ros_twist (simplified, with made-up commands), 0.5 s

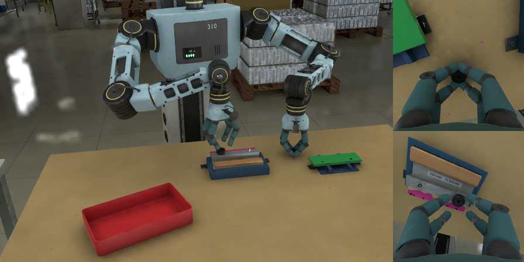R 408 -53 867, 1 0 -100, 16 -99 1, 28, tips 19 -22 131, 19 22 131, -19 22 131, -19 -22 131. L 432 196 796, 0 0 -100, -52 -86 0, 0, tips 19 6 130, 19 -7 131, -19 -5 130, -19 8 130. Base. Camera 1438 -458 1412, -87 28 -42, 32 94 -5

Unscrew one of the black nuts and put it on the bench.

right_twist: {linear: {x: -0.001, y: -0.001, z: -0.026}, angular: {x: 0.01, y: 0.02, z: -0.26}}
right_gripper: {position: 0.028}
right_thumb: {thumb_x: 0.000, thumb_y: 0.000, thumb_z: 0.000}
right_index: {index_x: 0.000, index_y: 0.000, index_z: 0.000}
right_middle: {middle_x: 0.000, middle_y: 0.000, middle_z: 0.000}
right_ring: {ring_x: 0.000, ring_y: 0.000, ring_z: 0.000}
left_twist: {linear: {x: 0.000, y: 0.000, z: 0.000}, angular: {x: 0.00, y: 0.00, z: 0.00}}
left_gripper: {position: 0.000}
left_thumb: {thumb_x: 0.000, thumb_y: 0.019, thumb_z: 0.004}
left_index: {index_x: 0.000, index_y: -0.024, index_z: 0.006}
left_middle: {middle_x: 0.000, middle_y: -0.024, middle_z: 0.008}
left_ring: {ring_x: 0.000, ring_y: 0.021, ring_z: 0.007}
cmd_vel: {linear: {x: 0.000, y: 0.000}, angular: {z: 0.000}}
